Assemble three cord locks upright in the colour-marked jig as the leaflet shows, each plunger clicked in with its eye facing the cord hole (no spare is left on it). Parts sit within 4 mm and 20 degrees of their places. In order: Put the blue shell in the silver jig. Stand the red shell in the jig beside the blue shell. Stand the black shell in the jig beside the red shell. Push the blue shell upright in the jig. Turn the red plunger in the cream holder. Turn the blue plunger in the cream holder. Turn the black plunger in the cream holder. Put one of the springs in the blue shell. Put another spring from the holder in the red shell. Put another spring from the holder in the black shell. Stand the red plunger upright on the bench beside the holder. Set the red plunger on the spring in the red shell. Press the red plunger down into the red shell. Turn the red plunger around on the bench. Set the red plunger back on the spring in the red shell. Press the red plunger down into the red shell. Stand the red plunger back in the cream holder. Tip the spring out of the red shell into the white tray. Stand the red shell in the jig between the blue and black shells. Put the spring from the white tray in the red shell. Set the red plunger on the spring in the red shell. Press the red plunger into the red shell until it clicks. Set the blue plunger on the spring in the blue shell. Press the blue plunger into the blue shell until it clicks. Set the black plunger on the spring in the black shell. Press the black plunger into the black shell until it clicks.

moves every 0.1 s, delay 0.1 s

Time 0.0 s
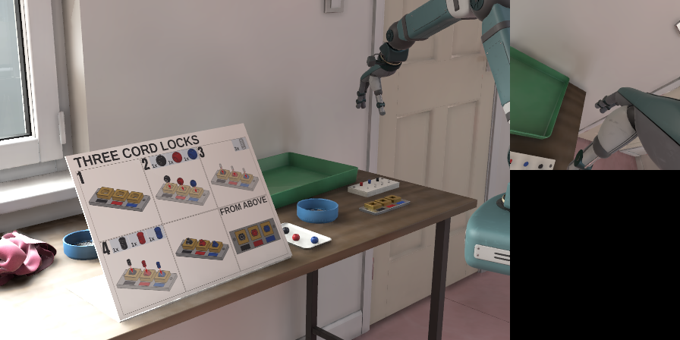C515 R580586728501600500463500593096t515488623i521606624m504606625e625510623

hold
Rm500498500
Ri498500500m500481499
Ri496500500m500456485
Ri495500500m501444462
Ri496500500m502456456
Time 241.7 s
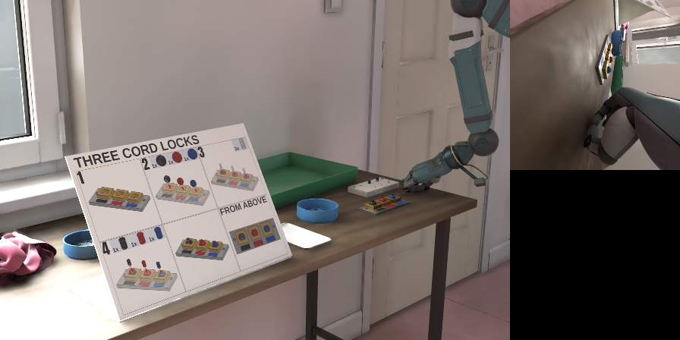C515 R607639703477573564405497470000t517536606i519552608m506544571e632512687

Ri500499500
Rt500499500i500501500
Rt500496500i500503500
Rt500494500i499506500
Rt500491502i498511500m500500502
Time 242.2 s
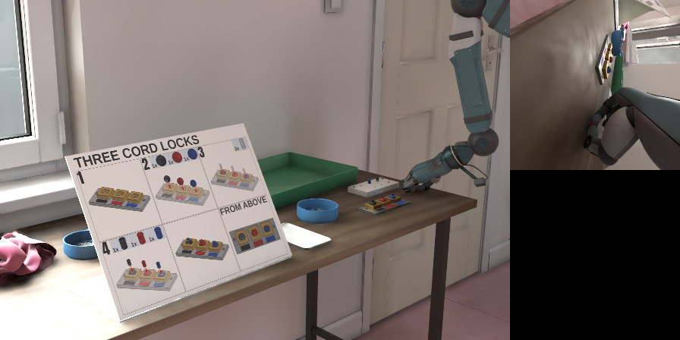C515 R607639703477573564405497470001t517533606i519555608m506544571e632512687

Rt500497501i499509500
Ri499505500m500500502
Rt500502499i500501500m500500502
hold
R500499499
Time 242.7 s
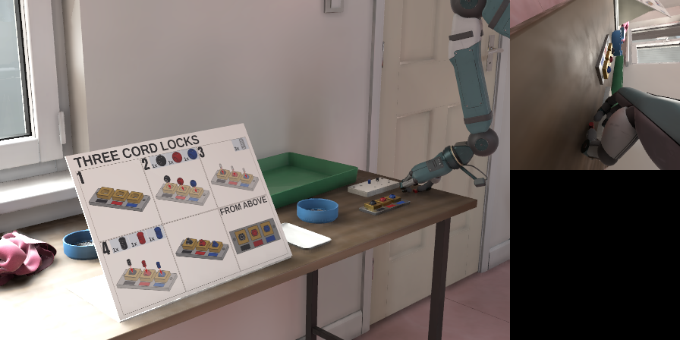C515 R607639703477573564405497470008t517530606i518563608m506543574e632512687

R501498498
R501497497
R501497497500500500500
R501498497
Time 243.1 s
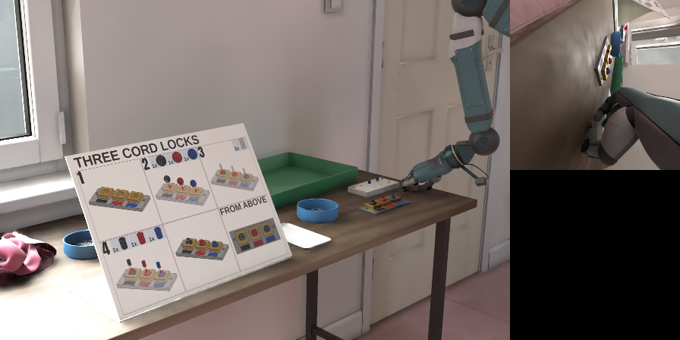C515 R608638702477573564405497469008t517531606i518563608m506543574e632511686

R501499498500500501500
hold
R500500500500500500500
hold
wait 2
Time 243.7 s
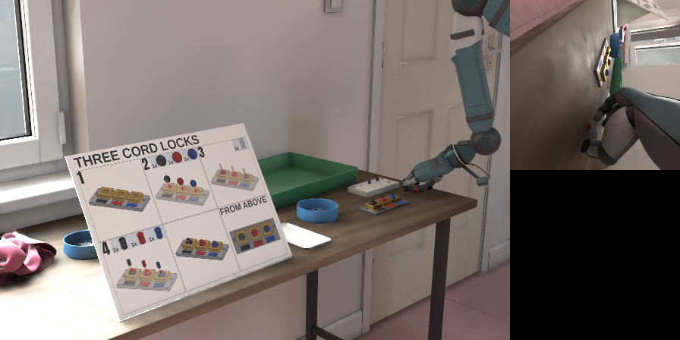C515 R608638702476573564405496469008t517531606i518563608m506543574e632511686

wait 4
R499501499498501499500
R499503499497501499500
R499503500498501499500
R500503500
hold
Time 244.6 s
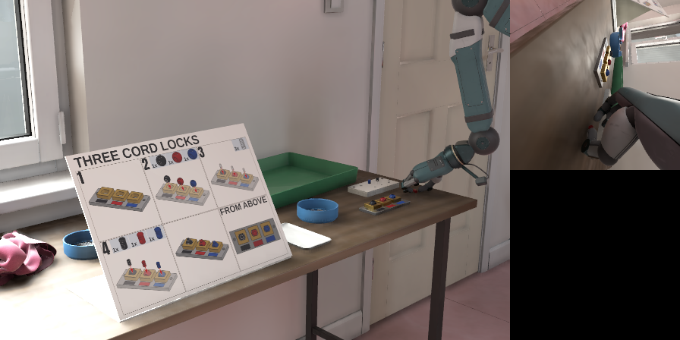C515 R607639702478575562405496470008t517531606i518563608m506543574e632511686

R500501500
hold
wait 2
Rt500505500i500495500
hold
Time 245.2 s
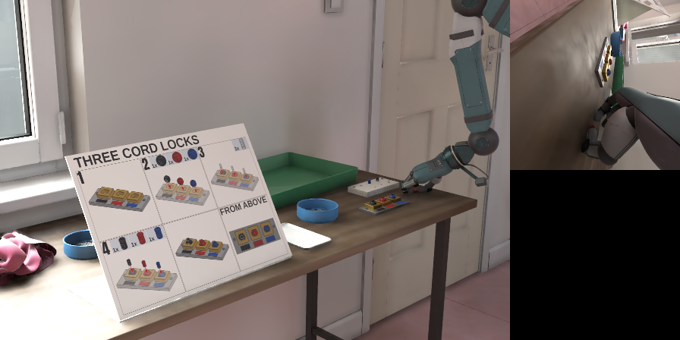C515 R607640702478575562405496470008t517531606i518563608m506543574e632511686

Ri500495500
Ri500495500
Ri501495500
Rt500497500i501495500
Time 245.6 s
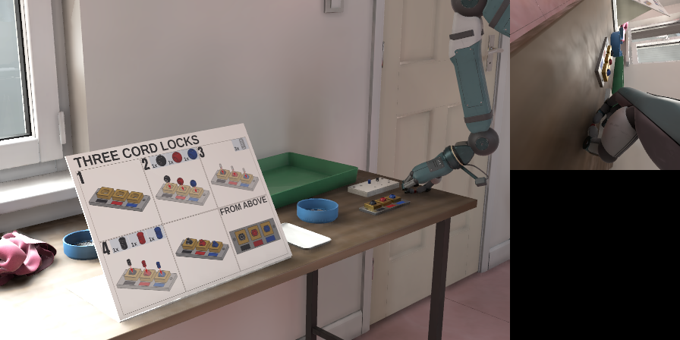C515 R607640701478575562405496470000t517535606i518558608m506543574e632511686

Rt500496500i501495499
Rt501500500i500499499
Ri500500499m500500498
Rt500502500
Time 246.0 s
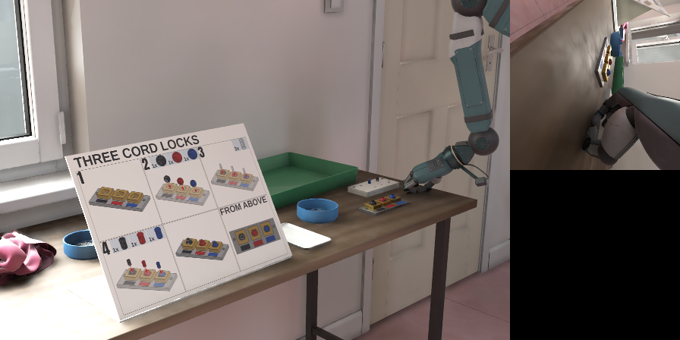C515 R607640701478575562405496470000t517533606i519553608m506543574e632511686

Rm500500497
Rt500501500i500499500
hold
hold
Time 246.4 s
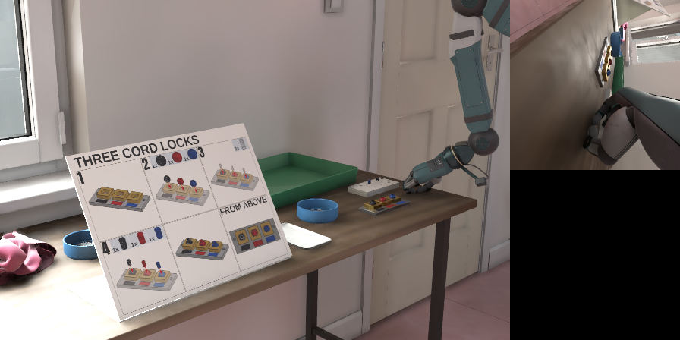C515 R607640701478575562405496470000t518535606i519554607m506543571e632511686

hold
hold
R500499500
Ri500498499
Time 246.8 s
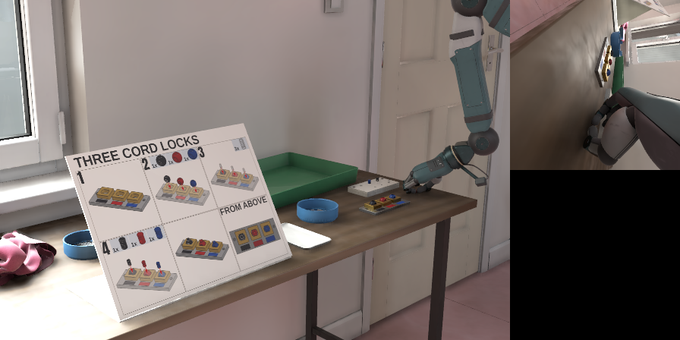C515 R607640701478575562405496470000t518535606i519554608m506543571e632511686

R500499500
R500499500t500502499
R500498500
hold
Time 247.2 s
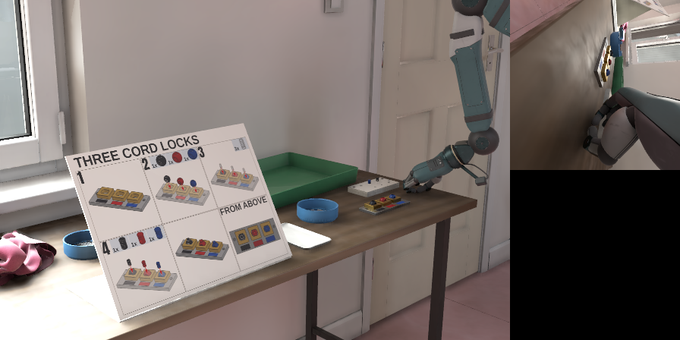C515 R607639701478575562405496470000t518535607i519554608m506543571e632511686

R500499500
hold
hold
R499494500498501500500
R498488499494503499500
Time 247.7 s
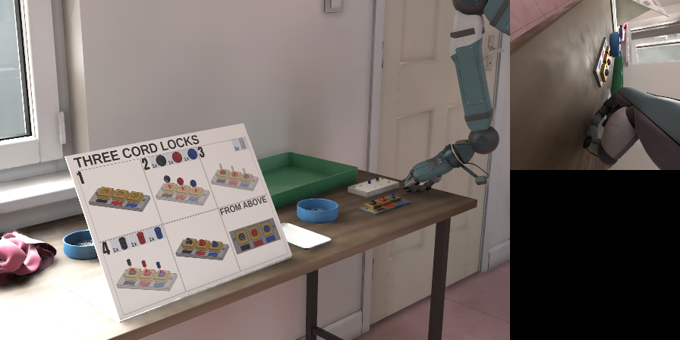C515 R607639701478576562405496471000t518535607i519554608m506543571e633509686

R496484497488507498500
R493483494482511497500
R488484491478515498500
R485486488476518500500
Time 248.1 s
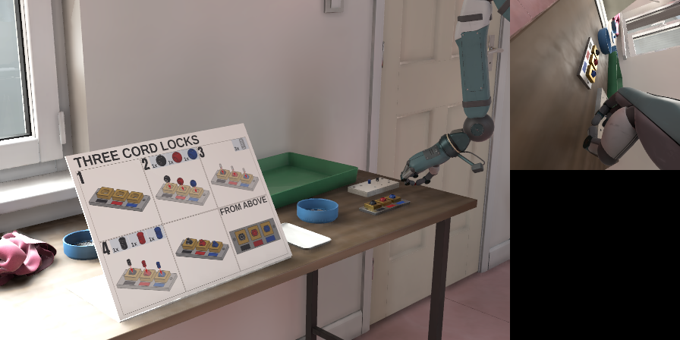C515 R606633700486585551402495481000t518535607i519554608m506543571e639499683

R484489486476520501500
R483491485476521502500
R482493484477521504500
R482494483478521505500
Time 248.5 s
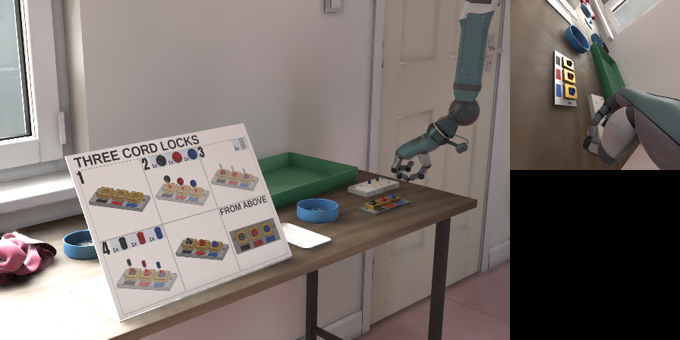C515 R599628692495598517402493516000t518535607i519554608m506543571e645491677

R482496482478521507500
R482498482479522509500
R482500481479521512500
R482501481479520513500
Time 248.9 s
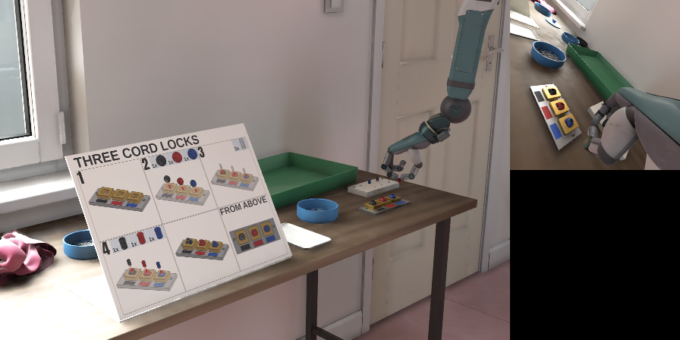C515 R591627684485598488412493548000t518535607i519554608m506543571e643493674

R483503481479519514500
R485505482480517515500
R488506485482514514500
R491507489485511513500
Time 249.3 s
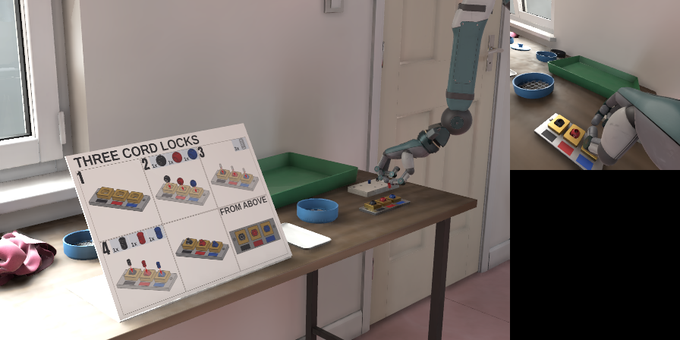C515 R584628676463588469428494569000t518535607i519554608m506543571e638498672

R494506492489508510500
R496504495493505507500
R498502498497502504500
hold
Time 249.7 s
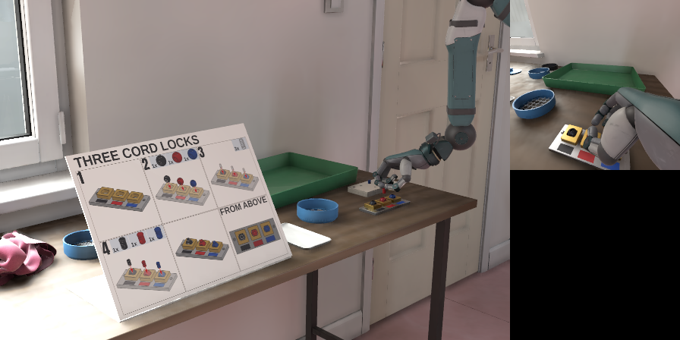C515 R580630672446575461438497579000t518535607i519554608m506543571e631506671

hold
hold
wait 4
R499502502499501500500
R499504503498502500500
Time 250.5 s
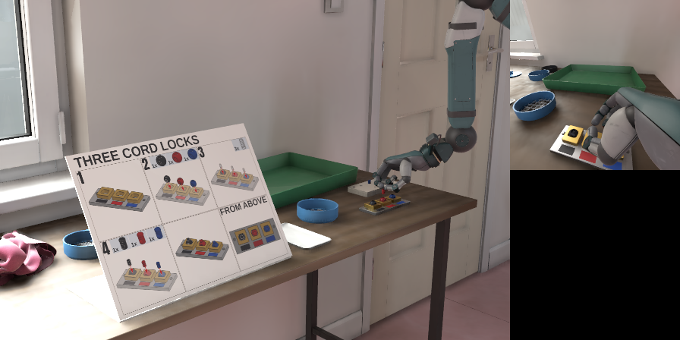C515 R580630672446574461438496579000t518535607i519554608m506543571e631506671

R499504502
R500503500
R501503500
R500504500
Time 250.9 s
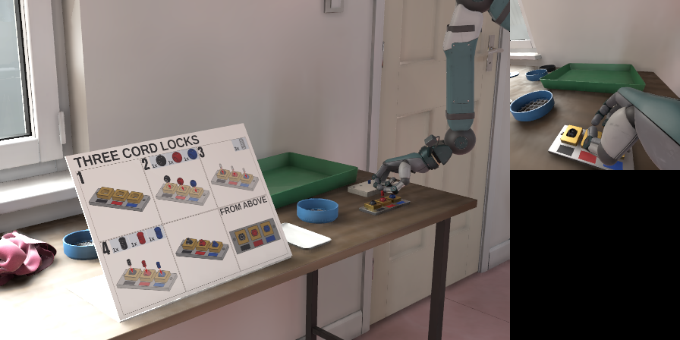C515 R580631672445574460440498580000t518535607i519554608m506543571e630508672

R500503500
R500502499
R501501499
hold
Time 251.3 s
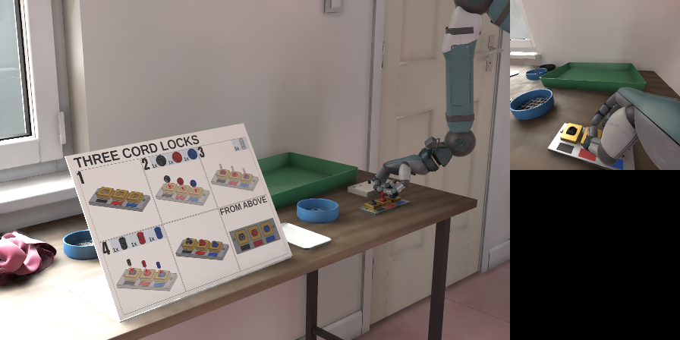C515 R580632672445574460439498580000t518535607i519554608m506543571e629508672

R500500499
hold
hold
hold
R500500499501499498500
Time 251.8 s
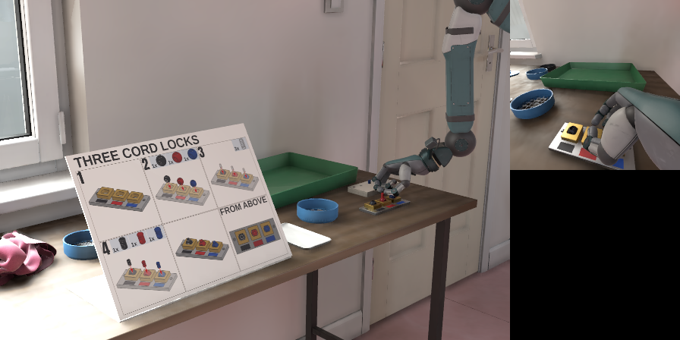C515 R580633672445574460439498579000t518535607i519554608m506543571e629509671

R500500499501499497500
hold
R500500500500500499500
R500501500499501500500
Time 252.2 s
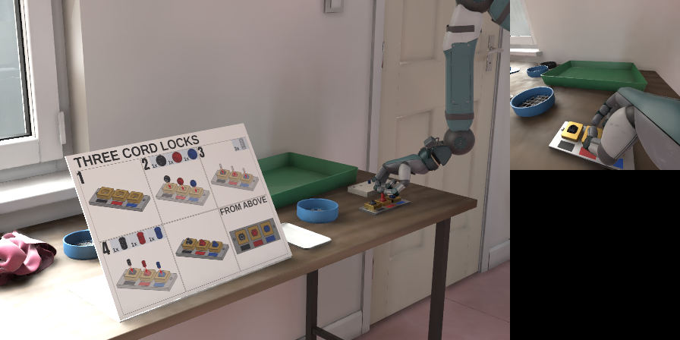C515 R580633672448575460438499579000t518535607i519554608m506543571e630507671

R500501500497502500500
R500501501495504500500
R500501501493505500500
R501501501495504500500
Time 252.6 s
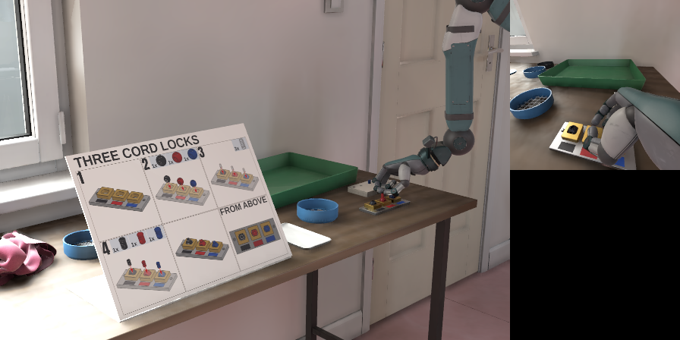C515 R580633672446572458443505582000t518535607i519554608m506543571e630508671

hold
hold
hold
hold
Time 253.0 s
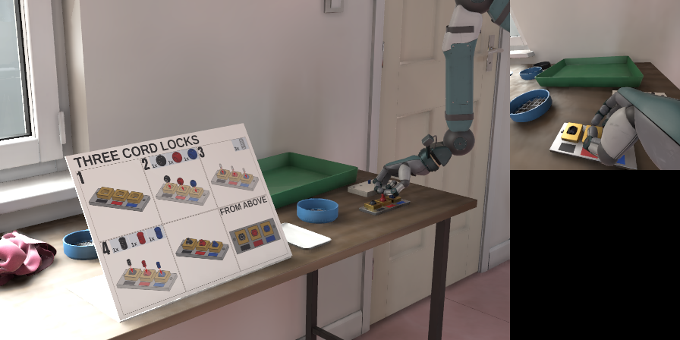C515 R580633672445572457444506582000t518535607i519554608m506543571e630508671

hold
R500500500498502502500
R501501500496503503500
R501501500494504502500
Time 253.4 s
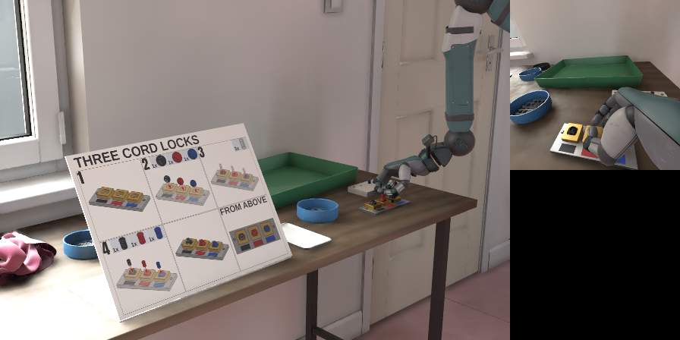C515 R580633672443569457446507584000t518535607i519554608m506543571e629509672

R500501501493505500500
R500501501492506499500
R500500501493505499500
R500500500496503499500
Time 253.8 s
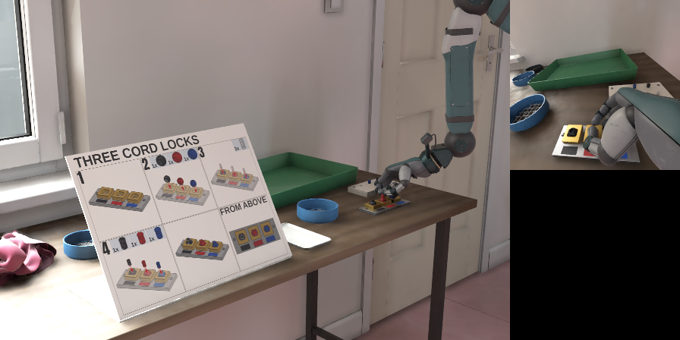C515 R580633672439565454452516586000t518535607i519554608m506543571e629509672

hold
hold
hold
hold
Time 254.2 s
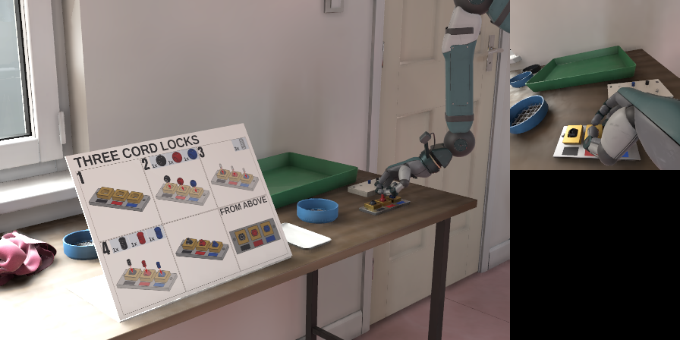C515 R580633672439565454453518587000t518535607i519554608m506543571e629509672

Ri500499500
Rt500501500
Rt500499500i500501500
Rt500497500i500503499
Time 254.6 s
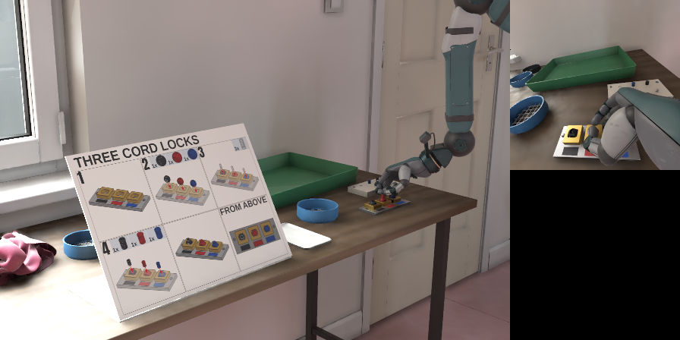C515 R580633672439565454453518587000t518535607i519554608m506543571e629509672

Rt500494501i499505499
Rt500495500i499509500m500500501
Rt500498500m500500502
hold
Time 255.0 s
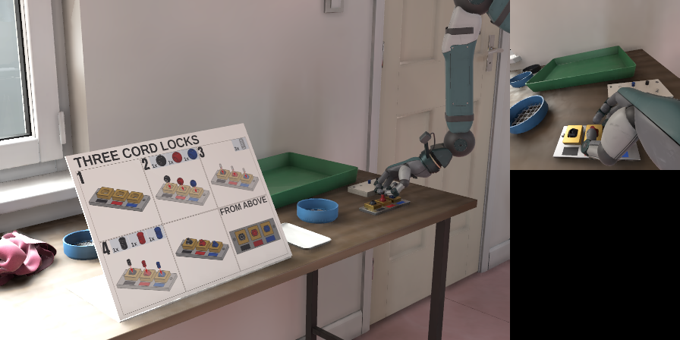C515 R580633672439565454453518587008t518530607i518562607m506543572e629509672

Rm500500502
R500499500m500500502
hold
R500498500
R500496500
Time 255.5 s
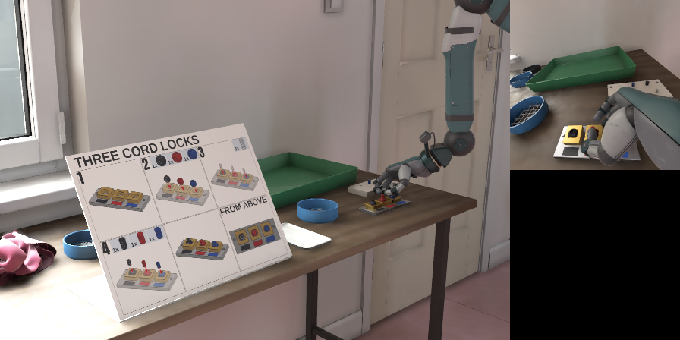C515 R580633672439565454453518587008t518530607i518563608m506543574e630508672

R500494500501499500500
R500493500503498499500
R500494500506495497500
R500496500510492496500
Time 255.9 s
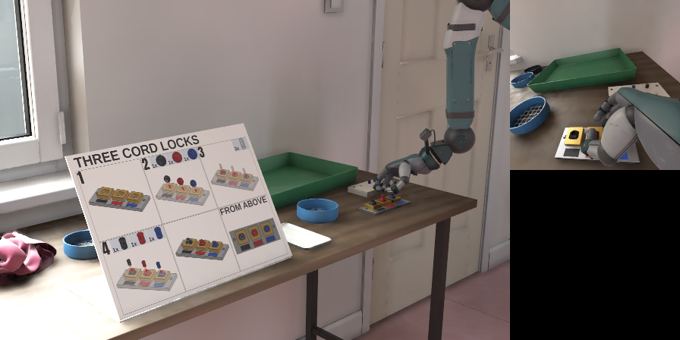C515 R580631672441567454451516586008t518530607i518563608m506543574e632505671

R500498500514488495500
R499498500517485493500
R498498500519482492500
R498498500520481492500
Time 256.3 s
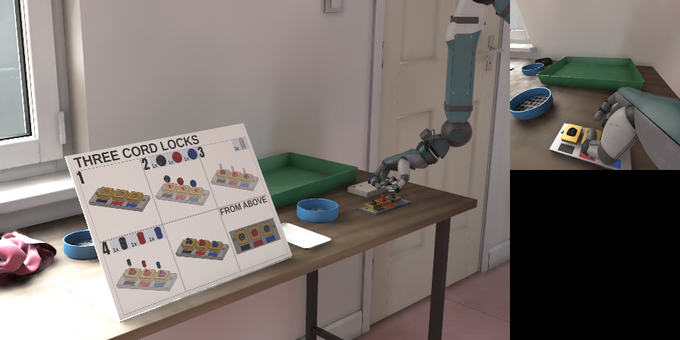C515 R580630672456581461436503577008t518530607i518563608m506543574e634501671

R498499499520480492500
R498499498520479492500
R499499498520479492500
R499499498519479493500
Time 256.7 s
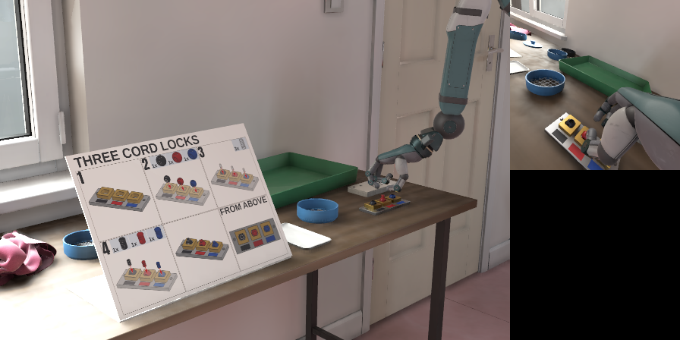C515 R580630673475594476416491553008t518530607i518563608m506543574e637498669

R498499498519478493500
R498499498519478493500
R499500498517479493500
R499500498515481494500
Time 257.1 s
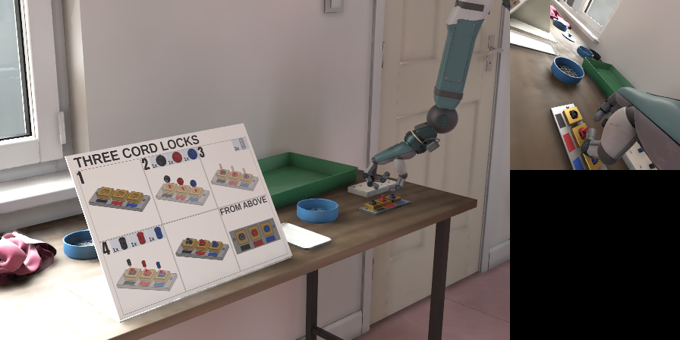C515 R580630673489599498403490521008t518530607i518563608m506543574e638496668

R499500498513484495500
R500500499510486496500
R500499499507490497500
R500500499505494498500
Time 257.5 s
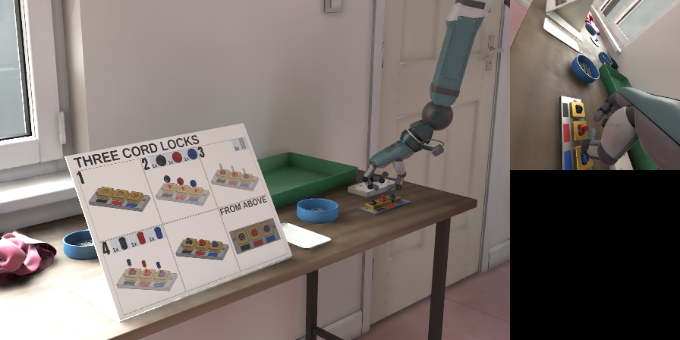C515 R581630673495599514400495497008t518530607i518563608m506543574e639495666

R500500500503497499500
R500500500501499500500
hold
hold
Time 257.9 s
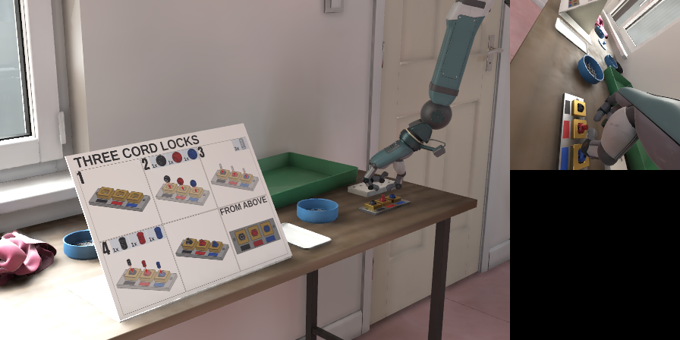C515 R580630673495598517400496492008t518530607i518563608m506543574e639495666

R503501500497504501500
R506503500494508503500
R508504499492510504500
R509504499492510504500
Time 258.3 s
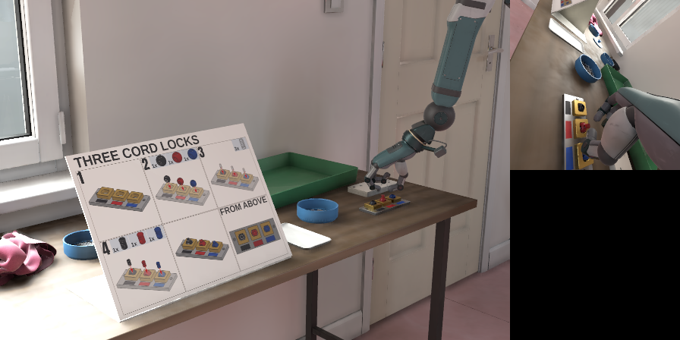C515 R582631673493599510400493502008t518530607i518563608m506543574e638496667

R507504500494508504500
R505505500496505502500
R502505500498502501500
R501504500
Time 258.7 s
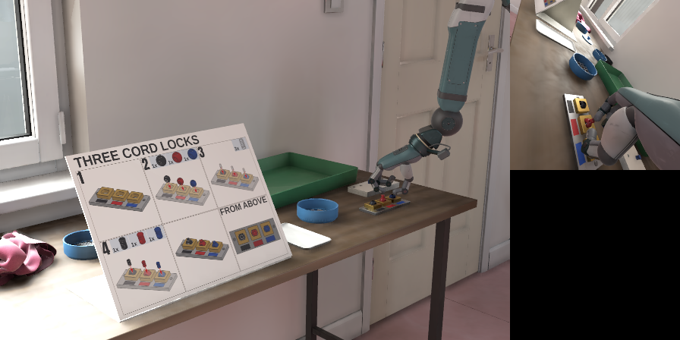C515 R584633672490599505401490511008t518530607i518563608m506543574e637498667

R500502500
R500501499
hold
hold
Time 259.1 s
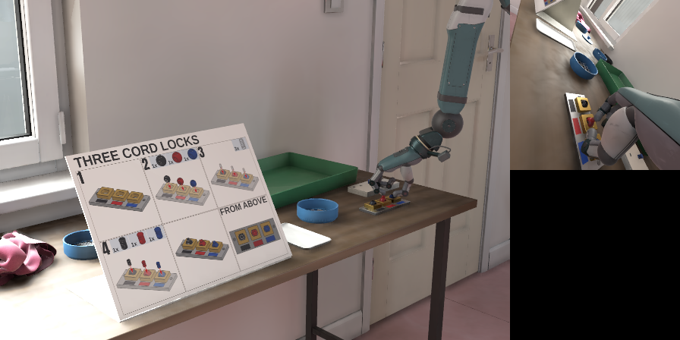C515 R585634672490599505401490511008t518530607i518563608m506543574e636498667

hold
hold
R499500500500500498500
R499500500499500496500
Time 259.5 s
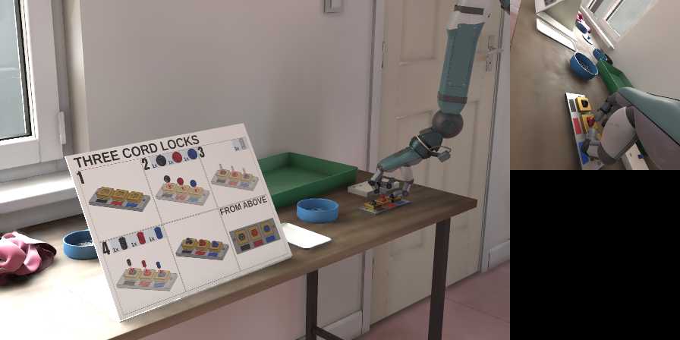C515 R585634672490599505401490511008t518530607i518563608m506543574e636498667

R500499500499500495500
R500499500499500495500
R499500500499500495500
R499500501499500496500
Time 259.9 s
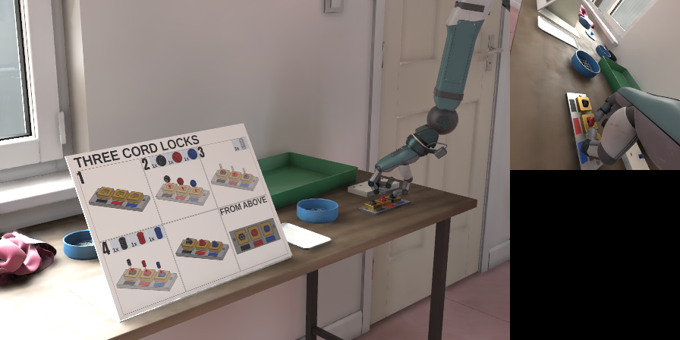C515 R584634672498600503401498511008t518530607i518563607m506543574e638497667

hold
R500500500500500499500
hold
R500500500
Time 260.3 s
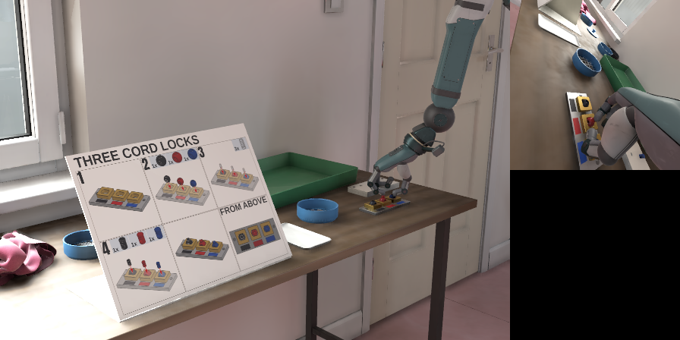C515 R584634672500600503401500511008t518530607i518563607m506543574e638496667

Ri499501501
hold
hold
hold
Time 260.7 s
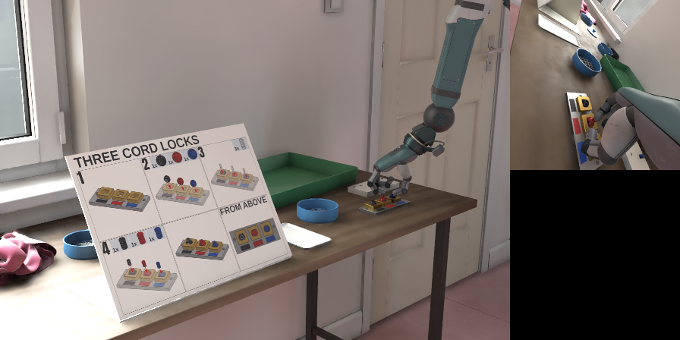C515 R584633672500600503401500511008t518530607i518564608m506543574e638496667

R500500501
hold
hold
R500500500
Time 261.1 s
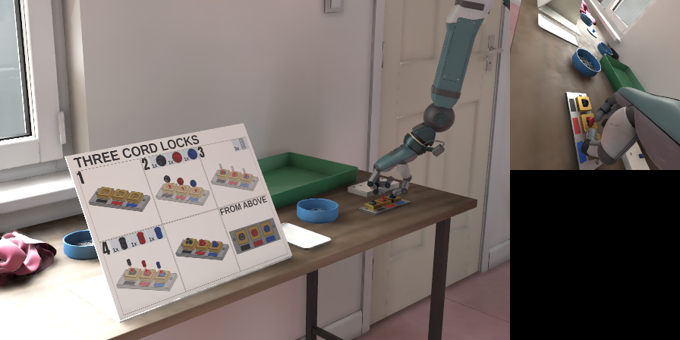C515 R585633672500600503401500511008t518530607i518564608m506543574e638496667

hold
hold
R500499500
hold
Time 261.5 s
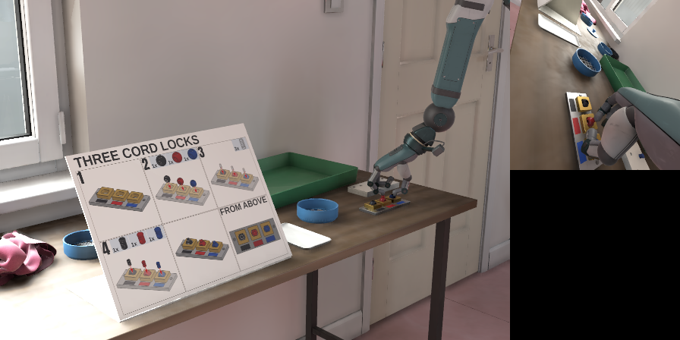C515 R585633672500600503401500511008t518530607i518564608m506543574e638496667

hold
R500499500
hold
hold
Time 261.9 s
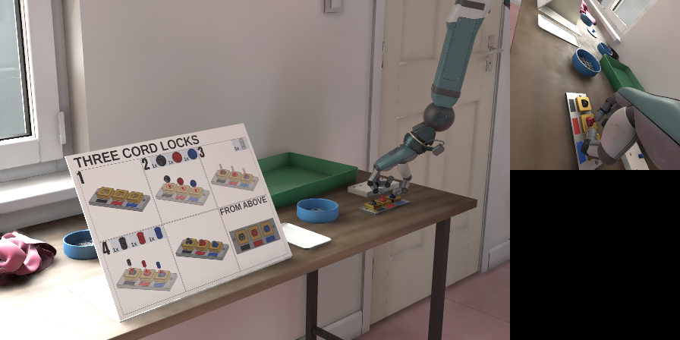C515 R585633672500600503401500511008t518530607i517564608m506543574e638496667

hold
hold
hold
hold
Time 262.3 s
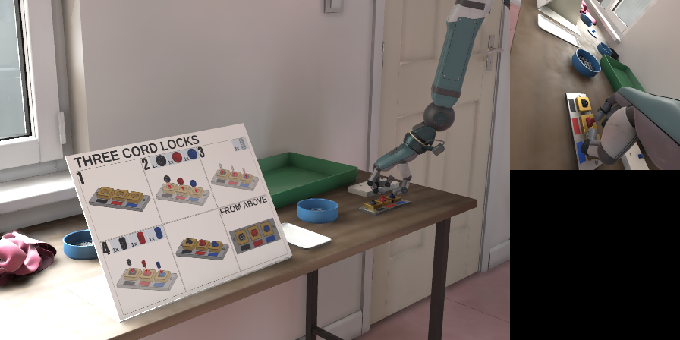C515 R585633672500600503401500511008t518530607i517564608m506543574e638496667

hold
hold
R500501500
hold
hold
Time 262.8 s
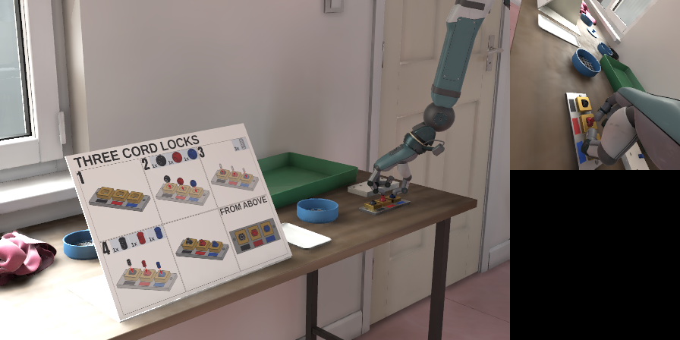C515 R585633672500600503401500511008t518530607i517564608m506543574e638496667

hold
hold
hold
hold
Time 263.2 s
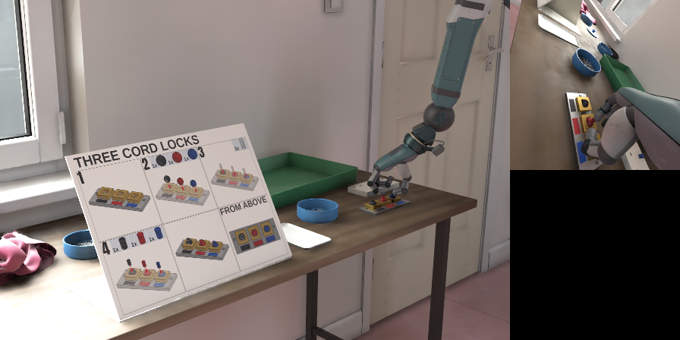C515 R584633672500600503401500511008t518530607i517564608m506543574e638496667

hold
hold
hold
hold
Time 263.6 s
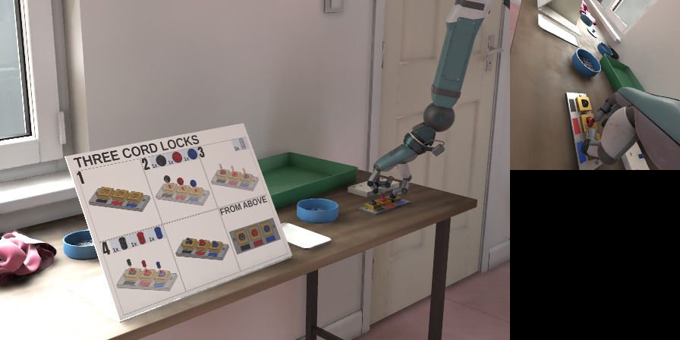C515 R584633672500600503401500511008t518530607i517564608m506543574e638496667

hold
hold
hold
hold
